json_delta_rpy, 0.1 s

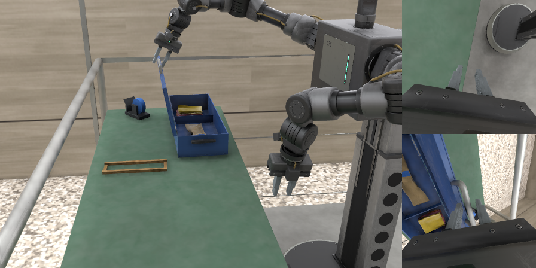R 712 -465 343, 45 -4 -89, 89 -3 46, 30. L 437 345 162, 5 -21 -98, -99 10 -7, 30. Base. Camera 842 1272 786, -16 -90 -41, -98 18 0

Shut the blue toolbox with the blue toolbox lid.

{"right": {"grip": 0.27}}
